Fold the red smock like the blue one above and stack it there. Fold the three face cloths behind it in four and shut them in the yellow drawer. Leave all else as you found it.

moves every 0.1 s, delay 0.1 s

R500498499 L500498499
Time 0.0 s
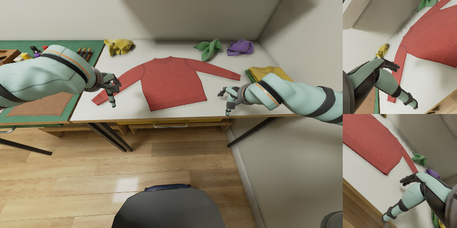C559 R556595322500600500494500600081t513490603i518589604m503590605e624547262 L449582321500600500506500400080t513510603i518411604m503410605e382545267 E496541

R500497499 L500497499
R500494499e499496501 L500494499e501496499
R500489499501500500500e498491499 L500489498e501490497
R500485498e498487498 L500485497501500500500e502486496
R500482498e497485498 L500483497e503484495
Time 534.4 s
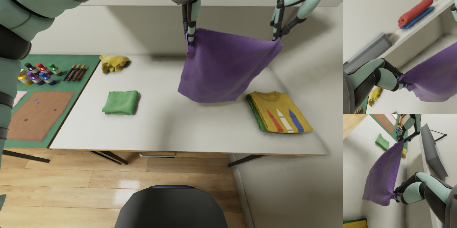C558 R566534331520598509417512555000t512535604i519540605m504531601e615530270 L512534331519598510500510400000t511470605i518459605m503461605e432516295 E500541

R501498515 L501499515 B484502500
R501499514 L500499515 B484503500
R501498514 L500498514 B485503500
R500498513 L500498512 B485502500
R501499513 L501498513 B485502500
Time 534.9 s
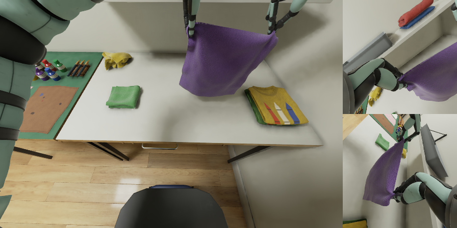C558 R567534340520598509417512555000t512535604i519540605m504531601e610530275 L513534341520598510500510400000t511470605i518459605m503461605e436519296 E500541

R502498512 L502498512 B486502500
R501498511 L501498511 B487501500
R500498510 L500499510 B488501500
R500498509 L500499509 B490502500
R500498508 L499498508 B491502500
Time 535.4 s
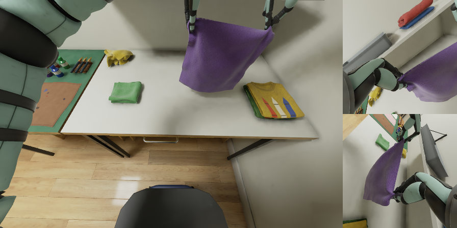C558 R568534347519598509417512555000t512535604i519540605m504531601e606530279 L514534347519598510500510401000t511470605i518459605m503461605e438520297 E500541

R500499508 L499498507 B492501500
R500498505 L500498505 B493501500
R501498503 L500498504 B494501500
R500498502 L499499502 B496500500
R499498501 B498500500
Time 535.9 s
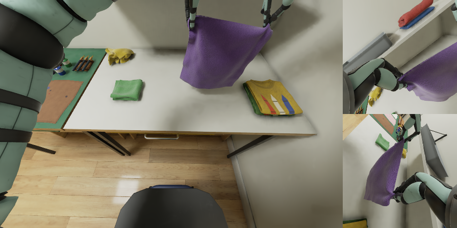C558 R569534350520598509417511555000t512535604i519540605m504531601e604530281 L514534351519598510500510401000t511470605i518459605m503461605e441521297 E500541

L499499500
hold
hold
hold
hold
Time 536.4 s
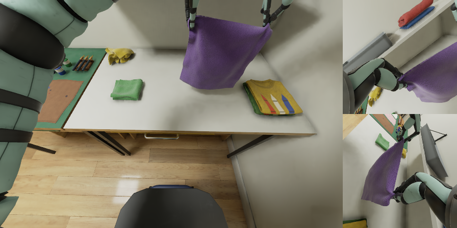C558 R569534351520598509417512555000t512535604i519540605m504531601e603530281 L515534351520598510500510401000t511470605i518459605m503461605e441521297 E500541

hold
R499502504 L499503504
R499506510 L499507510
R500510512 L498509512
R500511510 L498511511
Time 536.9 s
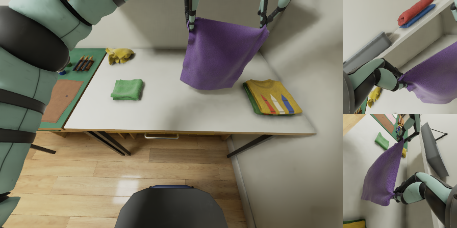C558 R569537355520598509417512555000t512535604i519540605m504531601e601531283 L515537355520598510500510401000t511470605i518459605m503461605e442524297 E500541

R499512505 L499513506
R500514501501500499500i494472481 L499514500
R500516495 L499515494
R500517489 L498517489
R499517486 L498517486499500500500
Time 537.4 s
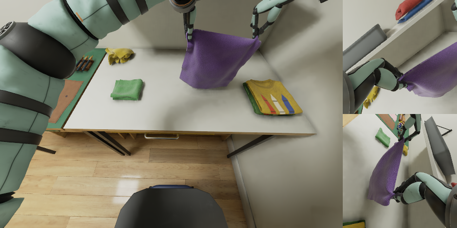C558 R570545355520597510418512555000t512535604i519540605m504531601e603536283 L515546356520598510500511401000t511470605i518459605m503461605e441528298 E500541

R499516484499500500500 L498516484
R499516483498500500500 L499516483498500499500
R499516482498500500500 L499516482
R499515481497500500500 L498515482498500500500
R499514481497500500500 L498514482497500501500
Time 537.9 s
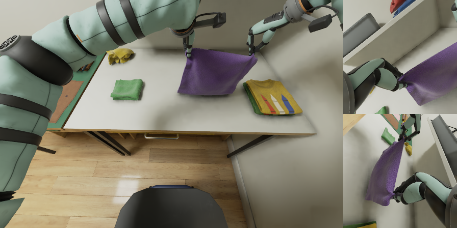C558 R569556347521598508418513555000t512535604i519540605m504531601e611542276 L514556347520598508500509400000t511470605i518459605m503461605e436533299 E500541

R499514481497500500500 L499514481497500500500
R500515481 L499514481497500500500
R499515481498500500500 L498514482
R499515481497500500500 L499515482498501500500
R499515481497500500500 L499515481497501500500
